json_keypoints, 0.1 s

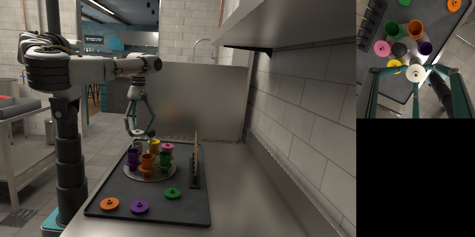R 418 -171 151, 0 0 -100, -100 -2 0, 51, tips 0 -31 198, 28 16 199, -28 17 199. Base. Camera 639 -1027 462, -6 96 -26, 100 8 6
{"arm": {"points": [417.8, -171.2, 270.8, 453.3, -170.5, 150.9, 382.5, -171.9, 150.8], "thumb": [0.0, -30.9, 198.5], "index": [27.7, 16.0, 199.1], "middle": [-27.7, 17.0, 199.0]}, "base": [0.0, 0.0, 0.000]}

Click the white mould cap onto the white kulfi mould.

{"arm": {"points": [414.2, -161.5, 251.5, 445.1, -166.7, 132.3, 388.8, -167.8, 131.0], "thumb": [0.0, -15.1, 195.3], "index": [8.2, 3.5, 193.1], "middle": [-7.7, 3.9, 193.2]}, "base": [0.0, 0.1, 0.000]}
